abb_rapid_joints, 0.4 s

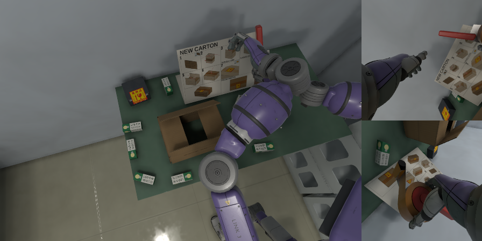R joints 121 59 -109 105 32 -37 -18, 647 -270 275, 80 -48 -37, 39 88 -28, 96, tips 17 -10 123, 22 108 121, 4 106 126, -12 106 122. L joints 118 0 -69 70 28 -88 28, 658 -50 447, 45 41 -79, -87 39 -30, 0, tips 65 -96 79, 23 -81 105, 5 -84 111, -13 -79 106. Torso joints 464. Base. Camera 351 280 987, 32 -15 -94, -41 -91 0
T_ROB_R: MoveAbsJ [121.0,58.9,-109.1,104.8,32.1,-36.6,-17.9], vmax, fine, tool0;
T_ROB_R: g_MoveTo 96.0;
T_ROB_R: Set_thumb [16.5,-9.9,123.2];
T_ROB_R: Set_index [21.5,108.5,121.2];
T_ROB_R: Set_middle [4.3,106.3,125.9];
T_ROB_R: Set_ring [-12.1,106.2,121.6];
T_ROB_L: MoveAbsJ [118.0,0.1,-69.3,69.7,28.2,-88.3,27.8], vmax, fine, tool0;
T_ROB_L: g_MoveTo 0.0;
T_ROB_L: Set_thumb [64.7,-95.8,79.5];
T_ROB_L: Set_index [23.4,-80.5,104.7];
T_ROB_L: Set_middle [5.0,-84.3,111.4];
T_ROB_L: Set_ring [-13.3,-78.8,106.0];
Set_torso [463.7];
Set_base [0.0,0.0,0.0];

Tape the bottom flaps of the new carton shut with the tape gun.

T_ROB_R: MoveAbsJ [118.3,56.5,-111.1,107.8,14.8,-27.7,-25.7], vmax, fine, tool0;
T_ROB_R: g_MoveTo 87.2;
T_ROB_R: Set_thumb [13.5,29.1,125.2];
T_ROB_R: Set_index [19.5,83.2,126.2];
T_ROB_R: Set_middle [3.8,86.9,126.8];
T_ROB_R: Set_ring [-12.1,106.1,121.6];
T_ROB_L: MoveAbsJ [120.0,-3.0,-74.5,64.3,30.6,-84.5,30.4], vmax, fine, tool0;
T_ROB_L: Set_thumb [63.9,-95.9,79.1];
T_ROB_L: Set_index [23.4,-80.4,104.7];
T_ROB_L: Set_middle [5.3,-84.4,112.2];
T_ROB_L: Set_ring [-13.3,-78.7,105.9];
Set_base [0.1,-0.1,0.0];
